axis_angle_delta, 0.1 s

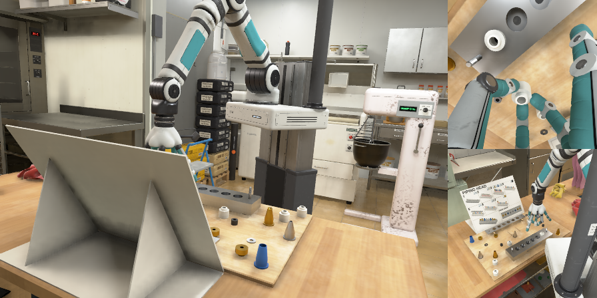R 537 192 92, 1 0 -100, 87 50 0, 23, tips 0 -20 146, 93 -31 144, 11 15 146, -11 16 146, -94 -31 144. Base. Camera 830 1071 361, -48 -85 -19, -87 48 6

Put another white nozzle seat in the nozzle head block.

position: -4.7 0.1 0.4; rotation: 0.16 0.10 0.98 2.5; gripper: 0.7; thumb: 0.0 1.0 -0.5; index: 0.0 0.0 0.0; middle: -0.5 -0.7 -0.5; ring: 0.4 -0.7 -0.4; little: -0.5 -0.2 -0.4
base: 0.0 0.0 0.0
